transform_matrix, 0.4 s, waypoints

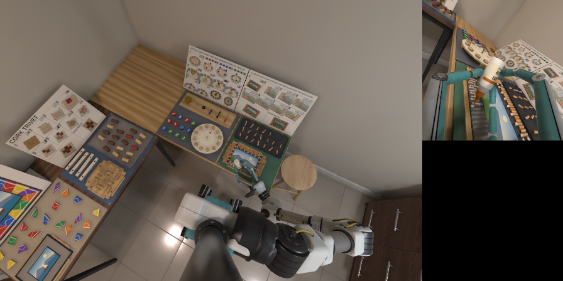R 347 -27 72, 54 84 -10, 84 -52 17, 37, tips 0 -28 199, 20 12 199, -20 12 199. Camera 26 13 1179, 33 15 -93, 39 -92 0
matrix: -0.086 0.838 0.539 0.347 0.178 -0.520 0.836 -0.027 0.980 0.168 -0.104 0.072; gripper: 0.037; thumb: 0.000 -0.028 0.199; index: 0.020 0.012 0.199; middle: -0.020 0.012 0.199

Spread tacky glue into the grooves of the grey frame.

matrix: -0.092 0.836 0.541 0.363 0.189 -0.519 0.834 -0.032 0.978 0.179 -0.110 0.074; gripper: 0.021; thumb: 0.000 -0.021 0.198; index: 0.019 0.008 0.199; middle: -0.019 0.007 0.198
